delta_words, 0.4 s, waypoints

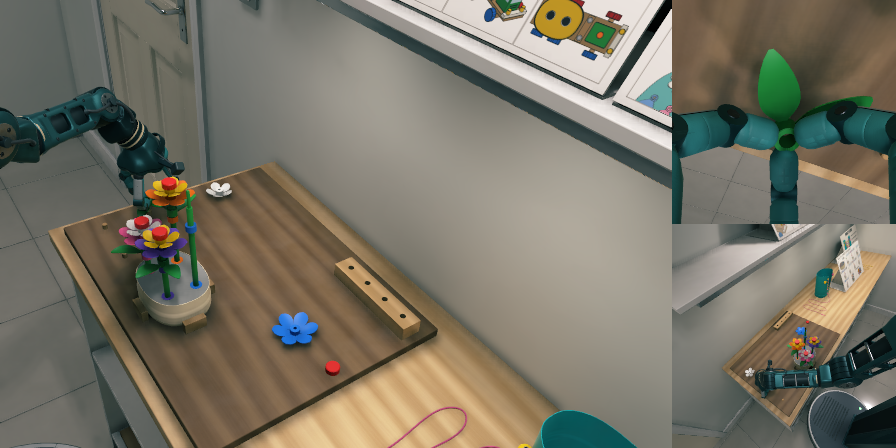R -336 785 1071, -1 100 2, -86 0 -50, 12, tips 0 -13 136, 14 8 135, -12 7 136. Base. Camera 1634, 4 61 80, 100 -7 0

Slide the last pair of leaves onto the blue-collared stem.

R up 3 cw 1 close 12t500504497i494497496m507496495 B500500500
